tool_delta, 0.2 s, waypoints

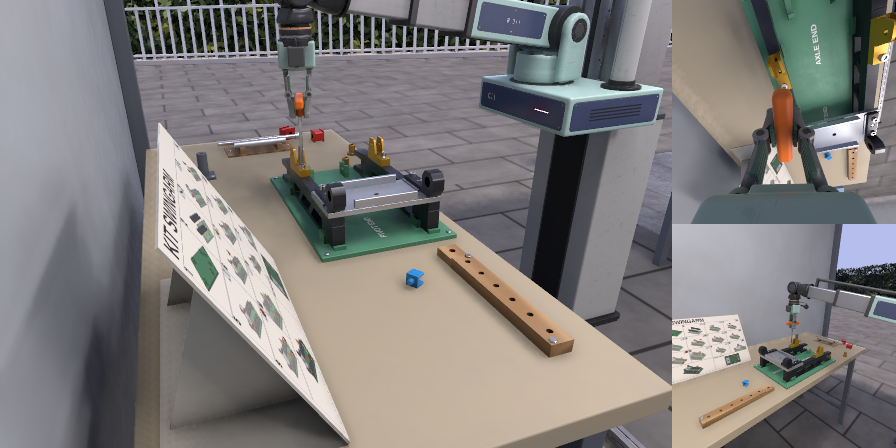R -81 223 1031, 0 100 -1, 100 0 6, 16. Base. Camera 1237, -1 43 91, 100 3 0

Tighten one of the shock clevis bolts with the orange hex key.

R500500500499499387485 B500500500
